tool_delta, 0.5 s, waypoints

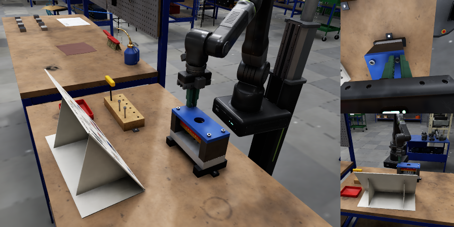R 107 463 862, 0 100 0, 88 0 48, 12. Base. Camera 624, 3 51 86, 100 -6 0

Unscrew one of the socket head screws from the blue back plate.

R500501500500500361490 B500500500
